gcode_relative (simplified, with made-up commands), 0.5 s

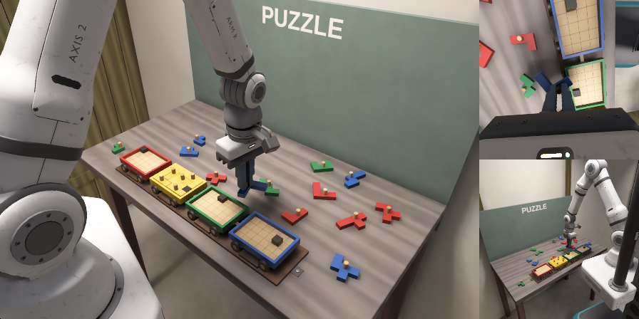R 447 118 87, -1 0 -100, -100 -10 0, 8. Base. Camera 115 -399 589, 43 69 -58, 84 -55 -3

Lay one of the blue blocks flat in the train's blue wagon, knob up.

G91 G1 X-30.8 Y-58.8 Z0.6 A0.1 B0.1 C-17.2 S0.0
